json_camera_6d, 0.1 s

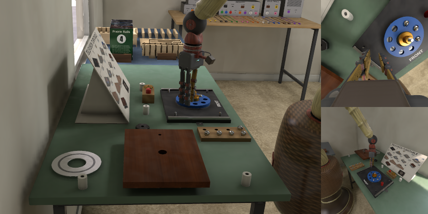R 103 -35 1386, -5 92 40, 64 -27 72, 28. Base. Camera 577, 4 -92 -38
{"arm": {"position": [0.103, -0.035, 1.386], "rotation": [-0.770, -0.291, 0.568, 0.636, -0.274, 0.722], "gripper": 0.028}, "base": [0.000, 0.000, 0.000]}

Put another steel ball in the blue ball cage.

{"arm": {"position": [0.121, -0.010, 1.337], "rotation": [-0.838, -0.249, 0.486, 0.544, -0.303, 0.782], "gripper": 0.028}, "base": [0.000, 0.000, 0.000]}
